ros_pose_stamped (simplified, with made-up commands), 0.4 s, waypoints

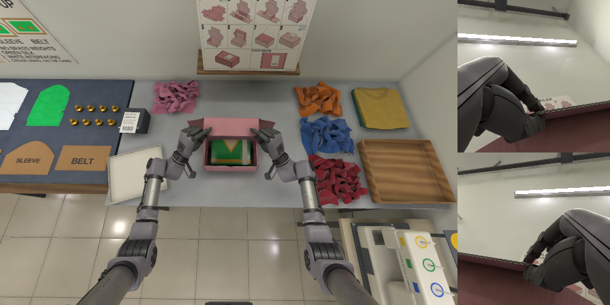R 551 -97 1020, 71 70 -8, 12 0 99, 0, tips 14 40 124, 21 56 125, 5 45 62, -12 43 55, -28 40 50. L 555 81 1022, 69 -72 -8, -11 0 -99, 0, tips 14 -38 124, 21 -54 126, 5 -45 63, -12 -43 56, -28 -41 51. Base. Head 0 69. Camera 216 0 1654, 36 0 -93, 0 -100 0
right_pose: {position: {x: 0.5506, y: -0.0969, z: 1.0197}, orientation: {x: 0.311, y: 0.667, z: 0.634, w: 0.237}}
right_gripper: {position: 0.0000}
right_thumb: {thumb_x: 0.0138, thumb_y: 0.0399, thumb_z: 0.1243}
right_index: {index_x: 0.0212, index_y: 0.0560, index_z: 0.1253}
right_middle: {middle_x: 0.0050, middle_y: 0.0447, middle_z: 0.0623}
right_ring: {ring_x: -0.0118, ring_y: 0.0430, ring_z: 0.0554}
right_little: {little_x: -0.0278, little_y: 0.0404, little_z: 0.0505}
left_pose: {position: {x: 0.5549, y: 0.0809, z: 1.0217}, orientation: {x: -0.303, y: 0.669, z: -0.639, w: 0.228}}
left_gripper: {position: 0.0000}
left_thumb: {thumb_x: 0.0143, thumb_y: -0.0381, thumb_z: 0.1238}
left_index: {index_x: 0.0209, index_y: -0.0535, index_z: 0.1264}
left_middle: {middle_x: 0.0050, middle_y: -0.0447, middle_z: 0.0626}
left_ring: {ring_x: -0.0118, ring_y: -0.0430, ring_z: 0.0556}
left_little: {little_x: -0.0278, little_y: -0.0406, little_z: 0.0506}
base: {forward: 0.0000, left: 0.0000, turn_left: 0.000}
head: {pan: 0.000, tilt: 1.200}

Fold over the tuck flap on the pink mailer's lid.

right_pose: {position: {x: 0.5383, y: -0.1194, z: 1.0395}, orientation: {x: 0.369, y: 0.686, z: 0.602, w: 0.176}}
right_gripper: {position: 0.0080}
right_thumb: {thumb_x: 0.0147, thumb_y: 0.0291, thumb_z: 0.1244}
right_index: {index_x: 0.0217, index_y: 0.0655, index_z: 0.1255}
right_middle: {middle_x: 0.0050, middle_y: 0.0437, middle_z: 0.0668}
right_ring: {ring_x: -0.0118, ring_y: 0.0410, ring_z: 0.0598}
right_little: {little_x: -0.0273, little_y: 0.0389, little_z: 0.0540}
left_pose: {position: {x: 0.5433, y: 0.1030, z: 1.0408}, orientation: {x: -0.359, y: 0.691, z: -0.606, w: 0.163}}
left_gripper: {position: 0.0048}
left_thumb: {thumb_x: 0.0148, thumb_y: -0.0311, thumb_z: 0.1234}
left_index: {index_x: 0.0220, index_y: -0.0645, index_z: 0.1243}
left_middle: {middle_x: 0.0050, middle_y: -0.0442, middle_z: 0.0656}
left_ring: {ring_x: -0.0117, ring_y: -0.0421, ring_z: 0.0581}
left_little: {little_x: -0.0277, little_y: -0.0397, little_z: 0.0526}
base: {forward: 0.0000, left: -0.0001, turn_left: 0.000}
head: {pan: -0.002, tilt: 1.200}
